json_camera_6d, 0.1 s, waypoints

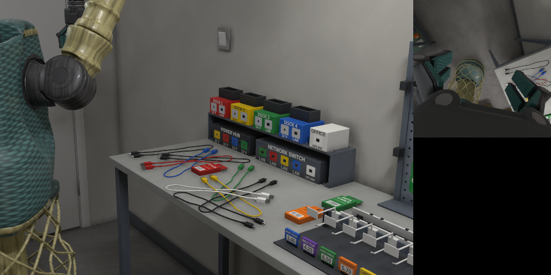R -480 -338 2053, -1 96 27, 99 4 -12, 112. Base. Camera 1413, 0 -96 -27
{"arm": {"position": [-0.480, -0.338, 2.053], "rotation": [0.131, -0.270, 0.954, 0.991, 0.041, -0.124], "gripper": 0.112}, "base": [0.000, 0.000, 0.000]}

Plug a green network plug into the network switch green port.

{"arm": {"position": [-0.480, -0.338, 2.053], "rotation": [0.130, -0.270, 0.954, 0.991, 0.040, -0.124], "gripper": 0.112}, "base": [0.012, -0.002, -0.308]}
